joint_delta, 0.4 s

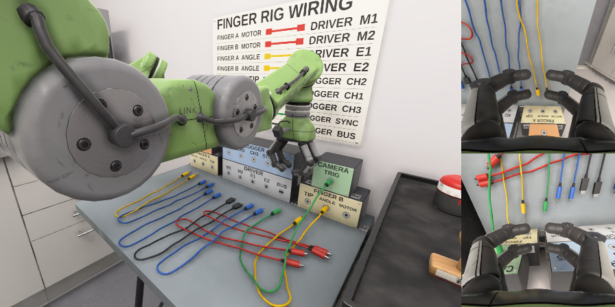R joints -4 24 52 32 128 137 45, 624 -162 129, 0 0 -100, 6 100 0, 20, tips 18 -18 131, 18 18 131, -18 19 131, -18 -18 130. L joints 3 -25 90 49 118 151 25, 473 216 132, 0 0 -100, 0 100 0, 20, tips 18 18 131, 18 -18 131, -18 -18 131, -18 18 131. Torso joints 719. Base. Camera 86 -402 370, 73 61 -32, 65 -76 1

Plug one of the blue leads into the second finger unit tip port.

R421544339545578380681499t500499501i500500500m500500500r500500500 L500500500500500500500501t500500500i500500500m500501500r500499500 B500500500
